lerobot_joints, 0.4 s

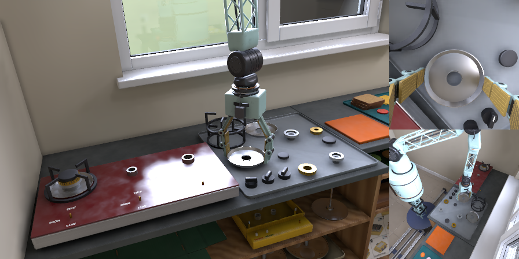R joints 65 64 121 2 -5 68, 287 -553 790, 0 0 -100, -70 71 0, 137. Torso joints 333. Base. Camera 749 416 1409, -25 -87 -43, -95 31 -7
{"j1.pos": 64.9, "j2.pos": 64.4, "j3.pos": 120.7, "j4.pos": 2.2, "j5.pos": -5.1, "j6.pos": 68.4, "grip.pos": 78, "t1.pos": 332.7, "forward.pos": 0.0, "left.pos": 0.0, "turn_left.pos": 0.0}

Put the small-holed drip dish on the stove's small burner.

{"j1.pos": 61.6, "j2.pos": 58.5, "j3.pos": 121.1, "j4.pos": 4.8, "j5.pos": 0.1, "j6.pos": 67.3, "grip.pos": 74, "t1.pos": 332.9, "forward.pos": 0.1, "left.pos": 0.0, "turn_left.pos": 0.0}
